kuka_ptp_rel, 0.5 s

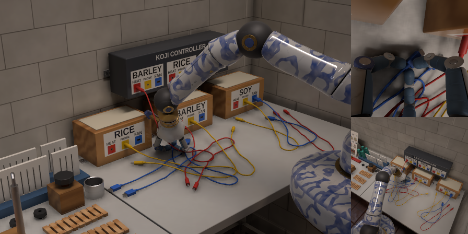R joints -20 62 4 73 130 -45 -12, 672 122 805, 35 -39 -85, -38 -89 25, 12, tips 0 -15 132, 13 8 133, -11 6 130. Torso joints 534. Base. Camera -499 1107 1548, 70 -60 -38, -65 -76 -1

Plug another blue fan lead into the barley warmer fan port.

PTP_REL {A1 -0.35, A2 -0.14, A3 -0.35, A4 0.58, A5 -0.77, A6 0.46, A7 0.23}
GRIP(0.0)
SET_thumb({thumb_x 0.0, thumb_y 4.0, thumb_z -1.7})
SET_index({index_x -6.4, index_y -3.8, index_z -3.1})
SET_middle({middle_x 4.9, middle_y -2.6, middle_z -2.4})
